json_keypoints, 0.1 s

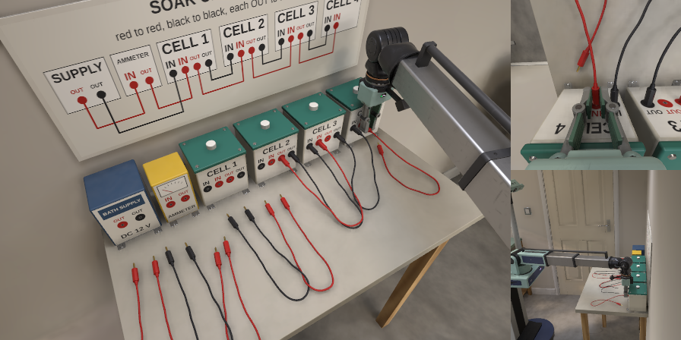R 927 -268 73, -1 0 -100, -1 100 0, 11. Base. Camera 441 306 629, 64 -29 -72, -47 -88 -6
{"arm": {"points": [928.5, -267.3, 193.3, 927.4, -283.3, 73.3, 927.1, -251.9, 73.3]}, "base": [0.0, 0.0, 0.000]}

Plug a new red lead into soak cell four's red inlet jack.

{"arm": {"points": [939.7, -267.4, 192.3, 939.8, -277.9, 72.3, 939.7, -257.9, 72.3]}, "base": [0.1, 0.0, 0.000]}
